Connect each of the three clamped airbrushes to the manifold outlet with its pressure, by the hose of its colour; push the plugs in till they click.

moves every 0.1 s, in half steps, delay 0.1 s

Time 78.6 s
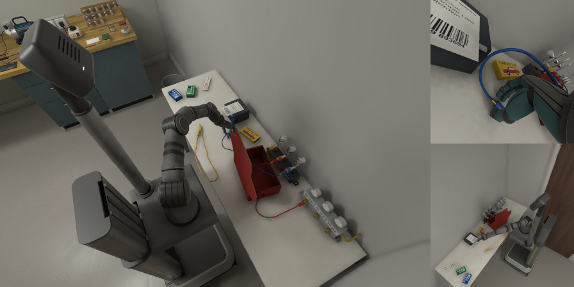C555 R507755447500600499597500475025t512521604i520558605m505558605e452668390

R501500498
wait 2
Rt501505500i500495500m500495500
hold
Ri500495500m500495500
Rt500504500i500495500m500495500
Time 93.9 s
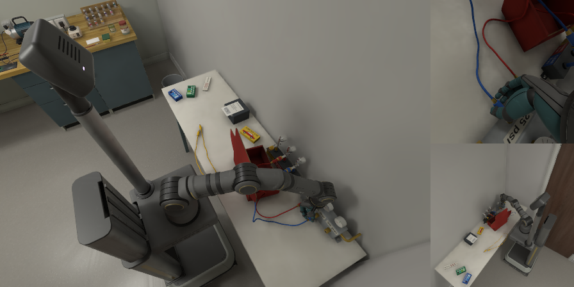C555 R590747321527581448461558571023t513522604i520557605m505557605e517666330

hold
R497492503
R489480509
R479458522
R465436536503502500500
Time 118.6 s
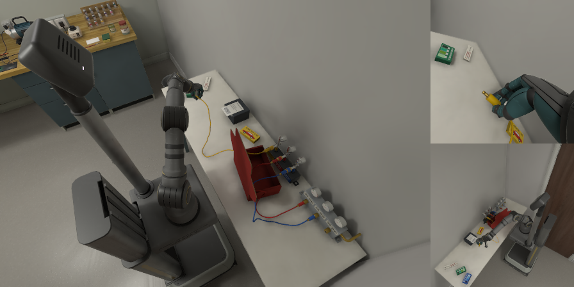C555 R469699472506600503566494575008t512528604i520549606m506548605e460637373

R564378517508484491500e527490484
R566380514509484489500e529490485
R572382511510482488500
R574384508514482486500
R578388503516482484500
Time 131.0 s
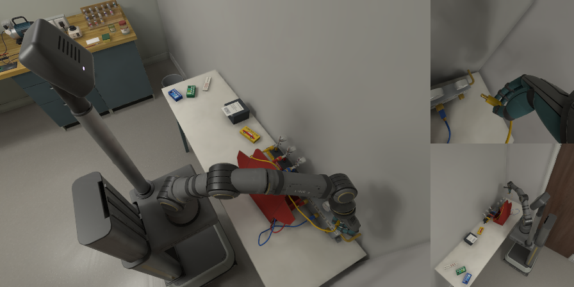C555 R592691300490599513571516432007t511528604i520548605m505548605e497635315

R491388526503474471500
R487374534503472471500
R485368540503472471500
R484368544502472473500
R481372547501474474500
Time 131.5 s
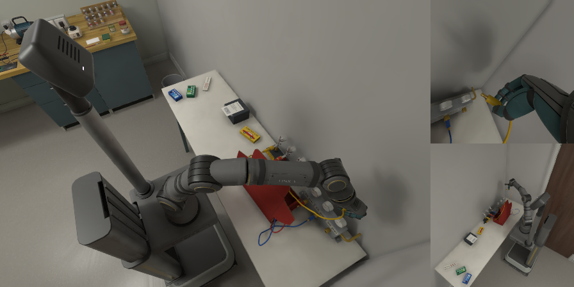C555 R590666307507599515584502446007t511528604i520548605m505548605e484626317

R479374553502474476500
R477376559501478477500
R473378563497480479500
R470382569496482481500
R469386574494484482500
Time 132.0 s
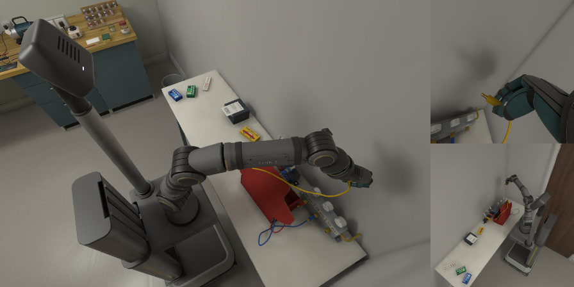C555 R586639319522596517591486462007t511528604i520548605m505548605e475622321

R465392578493486484500
R464396582490488484500
R460398587490492484500
R459402591489494483500
R457408594489496483500
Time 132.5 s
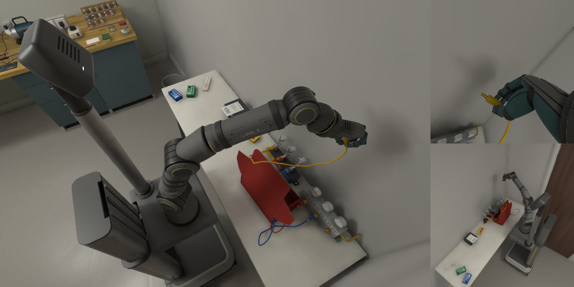C555 R578616336532594513592472472007t511528604i520548605m505548605e472621326

R456414599488496480500
R456420604488494477500
R457428610488490474500
R462438617489486473500
R465446622490482471500
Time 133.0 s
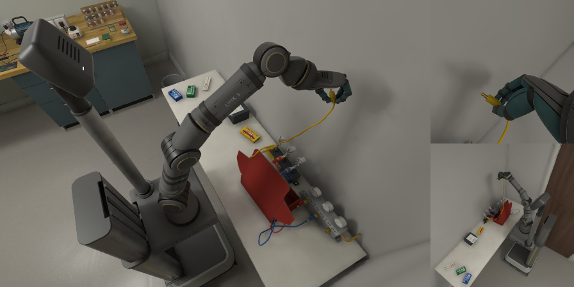C555 R569598358547588507587455479007t512528604i520548605m505548605e471621331

R469454626492480469500t505516495
R472460629493476468500
R475466628493474468500
R478470628493474471500e516508524
R483476614494476474500e522512527
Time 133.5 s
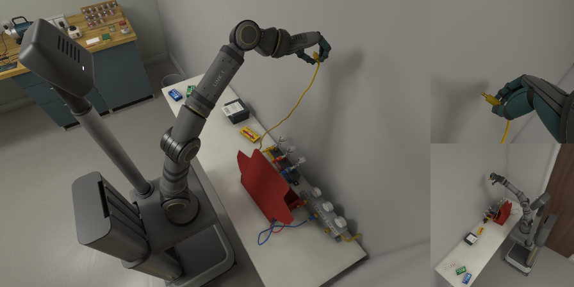C555 R563589386565576510576435496008t513528604i520549605m505547605e472621337

R488478597495478478500e522512527
R492484572499484483500e515510523
R495488553500488487500e511508517
R497494529
hold
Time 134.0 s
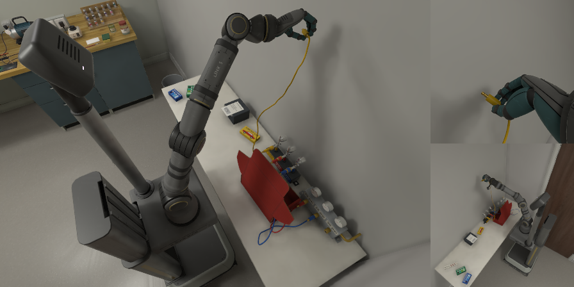C555 R561585404573566517566426507008t513528604i520549605m505547605e475623342

R502498501
R503498500500498500500
hold
hold
R503500497
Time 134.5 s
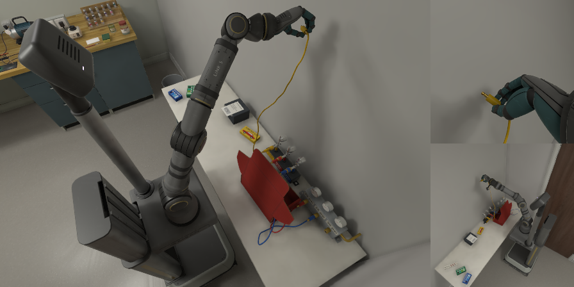C555 R560584405573566518566425508008t513528604i520549605m505547605e475624342

hold
hold
R512496486498504499500
R523494473497508497500t503516494
R543490450494514498500
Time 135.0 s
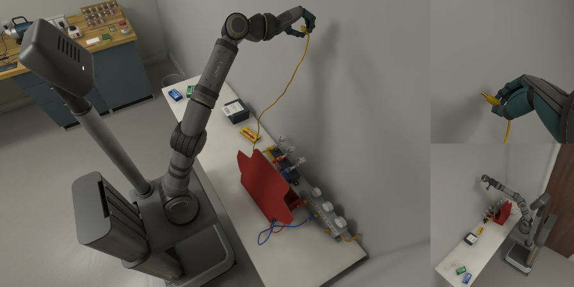C555 R561584404573566517565425507008t513528604i520549605m505547605e476624342

R558488428494518498500
R570492408494522498500
R578498396494526498500
R579504388496528499500
R578512386496530502500
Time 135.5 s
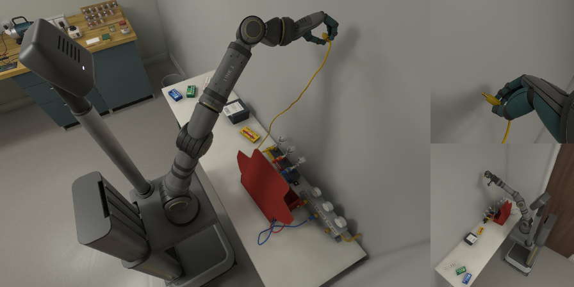C555 R574583386576565504565424501007t513528604i520549605m505547605e481626341

R574520385497530503500
R571528385499528504500
R567536384502528504500
R566544385503528505500
R563550385505530507500
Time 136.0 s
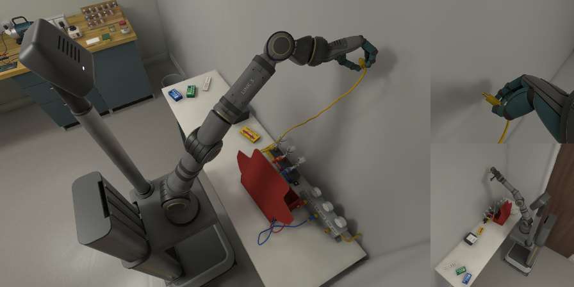C555 R590588362573567487566426488007t513528604i520549605m505547605e487628337

R559554387506530508500
R556560387509530508500
R552564389511528509500t502515495m500496498
R550570391512528508500
R548574394515528507500
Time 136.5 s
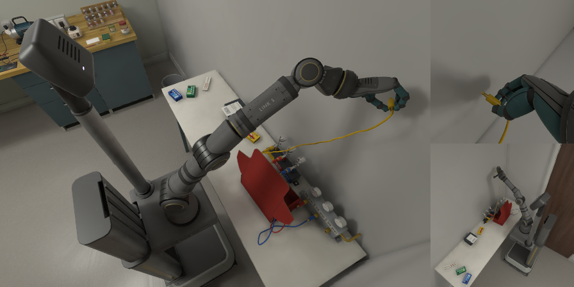C555 R602601337565572477565431469008t512528604i520549605m505547605e492631332

R545580394515530507500
R541584396518530507500
R537588400518530507500e535530472
R534592403520528507500
R531598408522528508500
